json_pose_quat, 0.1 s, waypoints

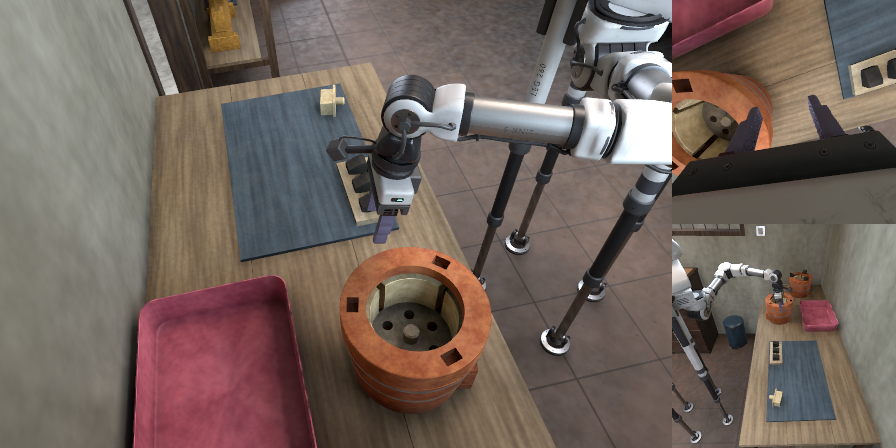R 762 -100 221, 14 -11 -98, -63 -78 0, 61. Base. Camera 1158 250 834, -43 -49 -76, -71 70 -5
{"arm": {"position": [0.762, -0.100, 0.221], "rotation": [0.027, 0.939, -0.331, 0.084], "gripper": 0.061}, "base": [0.000, 0.000, 0.000]}

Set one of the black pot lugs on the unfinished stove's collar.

{"arm": {"position": [0.746, -0.118, 0.213], "rotation": [0.047, 0.910, -0.396, 0.112]}}
